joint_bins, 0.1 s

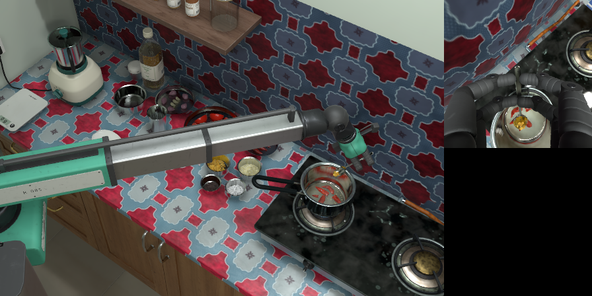R joints 85 233 233 -1 -60 91, 136 -1066 1086, 3 -50 -87, -100 -6 0, 4, tips 19 -10 130, 18 10 131, -18 5 128, -18 -8 131. Torso joints 969. Camera -875 -470 2481, 62 -10 -78, -16 -99 0

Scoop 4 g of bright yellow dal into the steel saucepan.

128 118 118 128 147 128 0 128 128 128 128 128 128 128 128 128 128 128 128 128
